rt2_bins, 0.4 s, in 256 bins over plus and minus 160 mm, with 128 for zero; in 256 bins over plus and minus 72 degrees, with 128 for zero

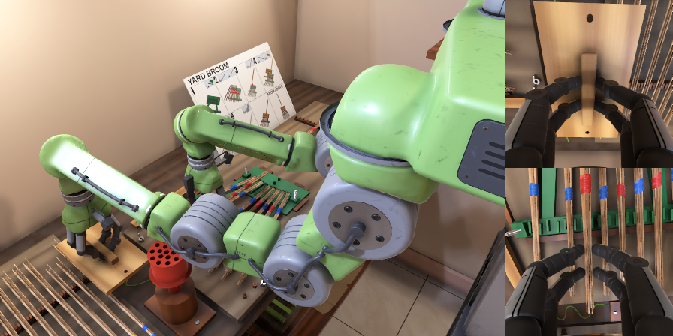R 516 85 80, -1 -1 -100, -100 7 1, 8, tips 18 -12 147, 18 11 147, -18 12 147, -18 -13 147. L 610 332 93, 0 0 -100, 0 100 0, 11, tips 18 13 146, 18 -15 146, -18 -15 146, -18 13 146. Base. Camera -34 554 748, 52 -61 -60, -77 -64 -2

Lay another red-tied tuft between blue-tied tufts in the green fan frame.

0 129 132 114 128 128 129 255 128 128 128 128 128 128 128 128 128 128 128 128 128 128 128 128 128 128 254 128 128 128 128 128 128 128 128 128 128 128 128 128 128 128
